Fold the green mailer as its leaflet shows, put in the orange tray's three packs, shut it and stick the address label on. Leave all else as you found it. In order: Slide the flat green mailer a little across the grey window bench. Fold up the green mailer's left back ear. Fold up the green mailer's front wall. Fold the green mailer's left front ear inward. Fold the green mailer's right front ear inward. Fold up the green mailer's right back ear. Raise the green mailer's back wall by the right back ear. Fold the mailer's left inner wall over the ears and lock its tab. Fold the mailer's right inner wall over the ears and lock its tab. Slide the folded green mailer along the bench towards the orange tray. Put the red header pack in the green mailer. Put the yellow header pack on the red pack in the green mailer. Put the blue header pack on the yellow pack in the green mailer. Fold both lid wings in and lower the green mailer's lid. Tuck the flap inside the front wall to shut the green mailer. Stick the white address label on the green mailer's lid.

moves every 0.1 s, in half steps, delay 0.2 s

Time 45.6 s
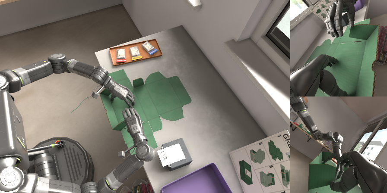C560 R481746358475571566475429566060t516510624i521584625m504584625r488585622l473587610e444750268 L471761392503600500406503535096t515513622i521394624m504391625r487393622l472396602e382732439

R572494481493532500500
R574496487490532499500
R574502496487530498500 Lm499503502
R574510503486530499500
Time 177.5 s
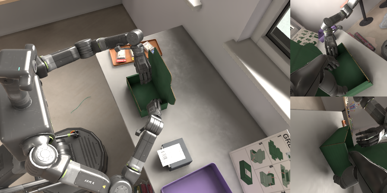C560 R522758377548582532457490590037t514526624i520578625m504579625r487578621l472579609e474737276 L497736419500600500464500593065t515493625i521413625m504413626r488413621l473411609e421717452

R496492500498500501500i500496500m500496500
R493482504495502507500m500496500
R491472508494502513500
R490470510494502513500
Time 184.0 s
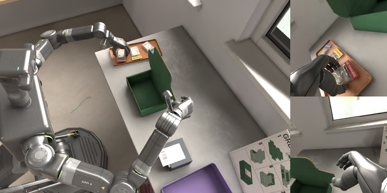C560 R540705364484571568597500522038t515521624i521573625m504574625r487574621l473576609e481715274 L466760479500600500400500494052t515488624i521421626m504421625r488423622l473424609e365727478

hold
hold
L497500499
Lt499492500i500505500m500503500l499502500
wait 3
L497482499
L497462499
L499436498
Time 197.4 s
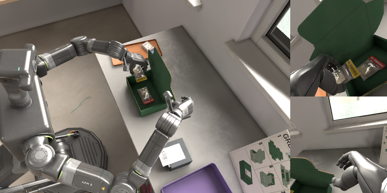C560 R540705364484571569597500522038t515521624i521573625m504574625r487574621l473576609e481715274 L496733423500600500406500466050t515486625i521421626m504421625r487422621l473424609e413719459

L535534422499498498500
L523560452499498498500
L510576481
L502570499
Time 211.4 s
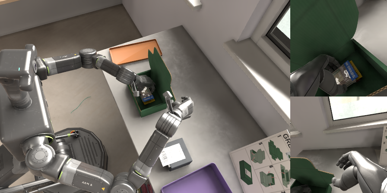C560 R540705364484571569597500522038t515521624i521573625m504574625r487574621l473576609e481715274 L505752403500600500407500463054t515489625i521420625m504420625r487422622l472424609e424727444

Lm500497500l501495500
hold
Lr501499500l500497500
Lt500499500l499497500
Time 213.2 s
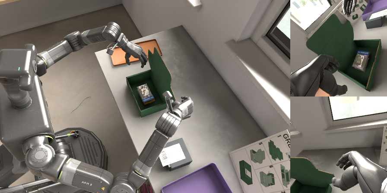C560 R540705364484571569597500522038t515521624i521573625m504574625r487574621l473576609e481715274 L490723434506600496404507528060t515491625i521416625m504416625r488415622l473413609e403718468

L525462548455460503500
L528470532456452505500e502494499
L529470527455450503500
L529472527457450502500
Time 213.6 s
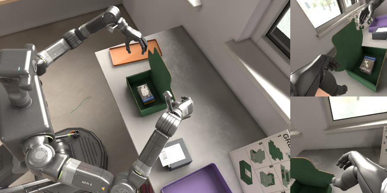C560 R540705364484571569597500522038t515521624i521573625m504574625r487574621l473576609e481715274 L493715447510595471402515514060t515491625i521416625m504416625r488415622l473413609e400717470

L528474525458450504500
L528472525458450504500
L527472523458452504500
L518480515470466504500
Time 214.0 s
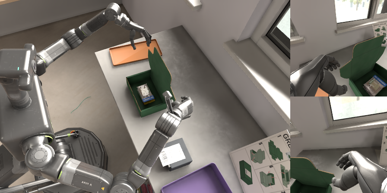C560 R540705364484571569597500522038t515521624i521573625m504574625r487574621l473576609e481715274 L500709452522582448404510474060t515491625i521416625m504416625r488415622l473413609e400717469

L507490505487486501500
L500496500
hold
hold
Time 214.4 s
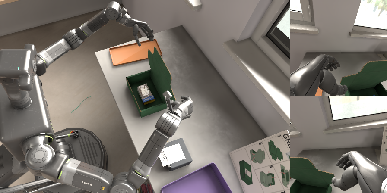C560 R540705364484571569597500522038t515521624i521573625m504574625r487574621l473576609e481715274 L504705455534571438413500451060t515491625i521416625m504416625r488415622l473413609e402717469

hold
hold
L498498497
L498500497
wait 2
L497496499
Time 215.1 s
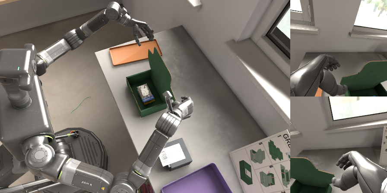C560 R540705364484571569597500522038t515521624i521573625m504574625r487574621l473576609e481715274 L505705455534571438413500451060t515491625i521416625m504416625r488415622l473413609e401717469

hold
R497500502t500503500i500497500m500497500r500497500l500496500 L498500497t500497500i500504500m500504500r500504500l500504500
R494510513t500504500i500496500m500491500r500495500l500495500 L505510488t500491500i500509500m500510500r500509500l500509500
R491520521t500504500i500496500m500496500l500495500 L510520481t500489500i500512500m500512500r500512500l500512500
R491524524t500504500i500496500m500496500r500496500l500495500 L512524477t500489500i500512500m500512500r500512500l500511500
R491522524t500504500i500496500m500497500r500496500l500495500 L510524478t500490500i500512500m500512500r500512500l500511500
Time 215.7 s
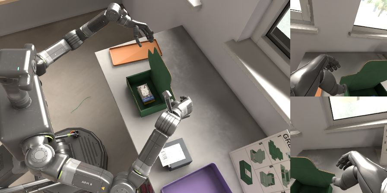C560 R539707366484571569597500522031t515524624i521570625m504568625r487570621l473572609e481715274 L505707453534571438413500451049t515486625i521422625m504422626r488421622l473420609e402717468

R491520524t500504500i500496500r500496500 L510520481t500490500i500505500m500506500r500505500l500504500
R490520522t500505499m500499500 L510520481t500496500i500505500m500505500r500505500l500505500
R491520521t500501500i500500501r501500500 L509520479t500495500
R493520520t500505499i500498500m500499500r500499500 L509520479t500496498i500504499m500503499
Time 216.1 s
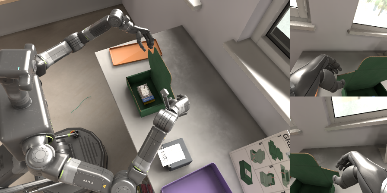C560 R538712371484571569597500522022t515528624i521566625m504565625r487566621l473567609e481718276 L508712449534571438413500451025t516474625i521434626m504434626r488433622l473430609e403721467

R493520520t501514496i500492498m500496499 L510520481t499498500i500501500m500500499
R493518520t500499500i500498499m499500500 L508518482
Rt500496501i500501500m500500501 L503510489m500499500
Rm500501501
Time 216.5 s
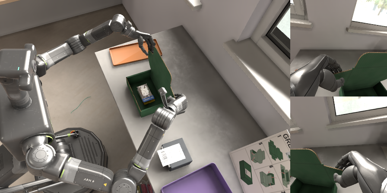C560 R537716375484571569597500522010t515537622i521561625m504563625r487564621l473567609e481721278 L510717445534571438413500451019t515470624i521437625m504436625r488435622l473433609e404723465

hold
hold
hold
hold
Rt500503500i500497500m500496499r500497500l500496500 Lt500494500i500505500m500503501r500504500l500504500
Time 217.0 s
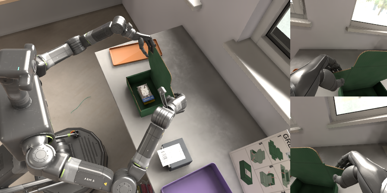C560 R537717376484571569597500522019t515530624i521564625m504564626r487564621l473567609e481721279 L511718444534571438413500451020t515471625i521436626m504435625r488435622l473433609e404724465

Rt500505500i500496500m500494499r500496500l500495500 Lt500493500i500506500m500504501r500505500l500505500
R497498499i500496500m500495500r500496500l500495500 Li500506499m500505500r500506500l500505500
Rt500504500i500496500m500496500r500496500l500495500 Lt500494500i500506500m500506500r500506500l500505500
Rt500504500i500496500m500496500r500495500l500495500 Lt500494500i500505500m500506500r500506500l500505500
Ri500496500m500495500l500495500 Lt500494500i500505500m500505500r500506500l500505500
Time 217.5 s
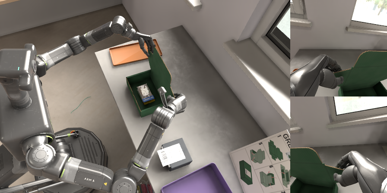C560 R537717376484571569597500522010t515534624i521560625m504559625r487560621l473561609e481721279 L511718444534571438413500451009t515465625i521442625m504440626r488440622l473438609e404724465

Rt500504500i500495500m500495500r500495500l500495500 Lt500498499i500505499m500506499r500501499l500506500
Rt500504500i500495500m500495500r500495500l500495500 Lt501494498i500502499m500501499r500502499l500507500
Rt500499500i500495500m500501500r500495500l500497500 L499498498t502478491i499509496m500504497r500504498
Rt501510496i500496498m500498498r501498499l500497500 Lt505464483i498515493m501507496
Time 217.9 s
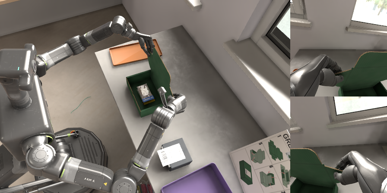C560 R537717376484571569597500522002t515537624i521555625m504554626r487556622l473555609e481721279 L511718444534571438413500451001t515462625i521447625m504446626r488444622l473445610e404724465

Rt503525488i499489494m500494496r501496499l500498500 Lt506459477i498520490m501510495r501506498
Rt505538480i498483491m501490495r501495498 Lt506461478
Rt505536479i498482490m501490495 Lt506463478i500522489m500511494
Rt504535480m501490495r501494497
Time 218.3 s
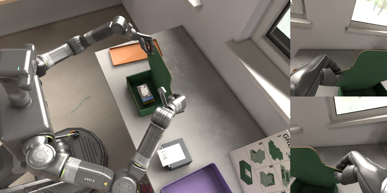C560 R537717376484571569597500522000t516540623i521552625m504553624r487554622l473552609e481721279 L511718444534571438413500451000t515458624i520446625m504445625r487445622l473449609e404724465

Ri496481490
Rt504534481
L497498499
R499498498
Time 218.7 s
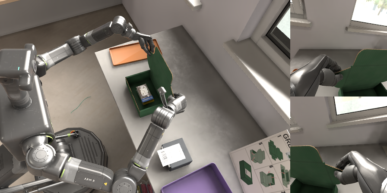C560 R536717376484571569597500523000t516541623i522553625m505553624r488553621l473551609e481721279 L511718444534571438413500451000t515458624i521446625m503446625r488446622l473449609e404724465

R499500498 L498500501
R499504498 L498504501
R495508499498504501500 L495508499500496500500
R484508496498518501500 L484510493501482502500
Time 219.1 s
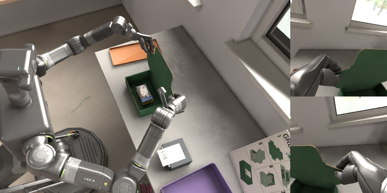C560 R537718376484571569597500523000t516541623i521553625m505553624r488553621l473551609e481721279 L511718444534571438413500451000t515458624i521446625m503446625r488446622l473449609e404724465

R475510493498530501500 L477510488501470502500e476510514
R471510494499536503500 L475510485499464503500
R471510498499538503500 L476510482499462503500t504464479i498523488
R470512501499538503500 L479512480499462503500
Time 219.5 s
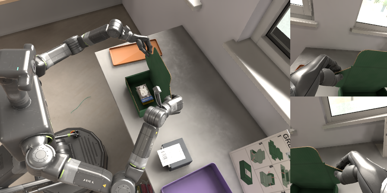C560 R533718375495571571600499509000t516541623i521553625m505553625r488553621l473551609e480722277 L508718443544571444420501439000t516458624i522446625m503446625r488445622l473449609e401726466

R470512504499536503500e503502517 L480512477499464503500
R469512506499536503500e506500526 L480514474499464503500
R468514509499536503500 L481514472499464503500
R466514513499536503500 L482516469498464504500
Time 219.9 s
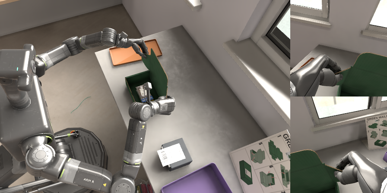C560 R529718374513570570598499483000t516541623i521552624m505553625r488554622l473551609e480724278 L504718440557570457439501421000t515458624i520446625m503446625r488445622l473449609e399727467

R466516517498538504500 L484516465498464504500
R467516519498536504500 L486518464499464503500
R467518519499536503500 L488520463499466503500
R468520521499536503500 L489522460498466504500
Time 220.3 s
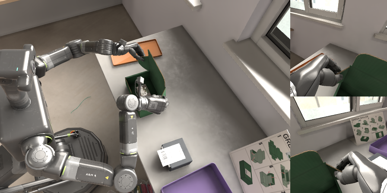C560 R523719375531570564590499457000t516541623i521553625m505553624r488552621l473551609e482724285 L500719435566570474463501407000t515458624i520446625m503446624r488447621l473449609e404729463

R468522521499532503500e500502564 L489524460498468504500t503464479i499525487m502510495e542502464
R467524519499524503500e499504549 L489526460499476503500
R466530513498512501500t502533481m499489494r500499500e496510530 L485532462499488503500t502465480i499525488
R466536506498500501500 L481538467499502503500
